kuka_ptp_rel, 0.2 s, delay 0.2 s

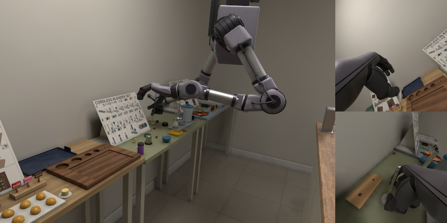R joints 13 13 52 -29 -56 125, 486 -510 858, 39 -3 -92, -23 -97 -7, 12, tips 16 27 108, 23 65 109, 5 43 74, -11 40 66, -27 37 59. L joints -40 17 139 0 -19 5, 370 280 1144, 67 -2 -74, -72 22 -66, 40, tips 15 -19 124, 23 -74 125, 5 -75 125, -13 -75 122, -34 -75 109. Torso joints 648. Base. Camera 132 1338 1393, 13 -96 -26, -99 -14 6

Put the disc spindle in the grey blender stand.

R: GRIP(2.9)
R: SET_index({index_x -0.4, index_y -4.1, index_z 0.0})
L: GRIP(40.3)
